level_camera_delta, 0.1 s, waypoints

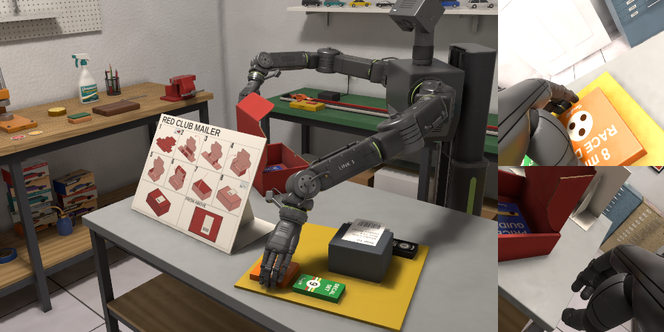R -2 484 1847, 7 99 -14, -61 -7 -79, 19, tips 13 23 105, 18 55 105, 3 55 105, -10 56 102, -23 58 92. L 32 625 975, -9 100 3, 46 2 89, 81, tips 13 19 99, 18 -94 102, 3 -95 103, -10 -95 100, -23 -92 83. Base. Camera 645, -1 36 93, 100 4 0

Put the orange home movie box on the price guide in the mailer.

R500500500499500500501t500500500i501500500m500500500l500501499 L500501500500501500498t500492504i500515503m500514502r500516503l500511507 B500500500
